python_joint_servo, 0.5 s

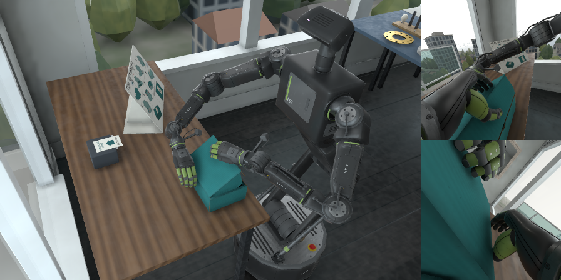R joints 63 27 -81 60 -43 50 93, 547 -33 53, 3 42 -91, 7 90 42, 55, tips 14 12 124, 21 82 126, 4 82 125, -12 82 121, -28 84 109. L joints 41 40 -60 117 67 -35 20, 396 -35 155, -13 -61 -78, -68 63 -38, 57, tips 16 -10 124, 21 -82 125, 4 -81 125, -12 -82 122, -28 -85 109. Torso joints 443. Base. Camera 921 853 1134, -34 -66 -66, -90 43 3
right.servo_j([1.096, 0.476, -1.414, 1.040, -0.751, 0.873, 1.620])
right.gripper.move(0.055)
right.move_thumb(0.014, 0.012, 0.124)
right.move_index(0.021, 0.082, 0.126)
right.move_middle(0.004, 0.082, 0.125)
right.move_ring(-0.012, 0.082, 0.121)
right.move_little(-0.028, 0.084, 0.109)
left.servo_j([0.722, 0.695, -1.038, 2.039, 1.176, -0.608, 0.353])
left.gripper.move(0.057)
left.move_thumb(0.016, -0.010, 0.124)
left.move_index(0.021, -0.082, 0.125)
left.move_middle(0.004, -0.081, 0.125)
left.move_ring(-0.012, -0.082, 0.122)
left.move_little(-0.028, -0.085, 0.109)
torso.move(0.443)
base.move(0.000, 0.000, 0.000)

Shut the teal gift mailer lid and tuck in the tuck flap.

right.servo_j([1.113, 0.478, -1.451, 1.041, -0.710, 0.861, 1.603])
right.move_thumb(0.015, 0.011, 0.125)
right.move_index(0.021, 0.081, 0.126)
right.move_middle(0.004, 0.081, 0.125)
right.move_ring(-0.012, 0.083, 0.121)
right.move_little(-0.028, 0.085, 0.109)
left.servo_j([0.687, 0.692, -1.090, 1.983, 1.128, -0.480, 0.215])
left.gripper.move(0.043)
left.move_thumb(0.012, -0.014, 0.125)
left.move_index(0.021, -0.083, 0.125)
left.move_middle(0.004, -0.081, 0.126)
